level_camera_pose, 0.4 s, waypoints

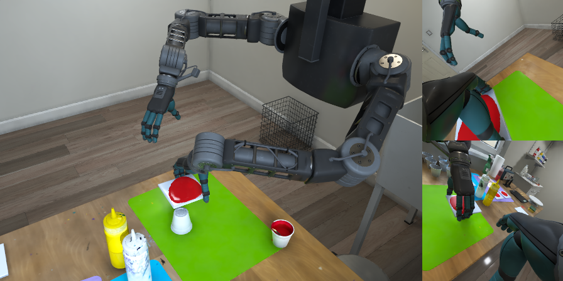R -130 617 965, 8 100 -4, -44 0 -90, 96, tips 14 -27 114, 21 121 115, 4 122 116, -13 122 112. L -35 688 784, 2 100 2, 51 1 -86, 96, tips 15 15 121, 21 -106 124, 4 -102 126, -12 -104 122. Camera 773, 1 56 83, 100 -2 0
R468654491508600496456500410096t500500500i500500500m500500500r500500500 L491672446502600502551501414096t500500500i500500500m500500500r500500500

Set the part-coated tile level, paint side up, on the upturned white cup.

Rt501500500i501500499 L490672437500600502570501429090t498484503i499511503m500505500r501504501
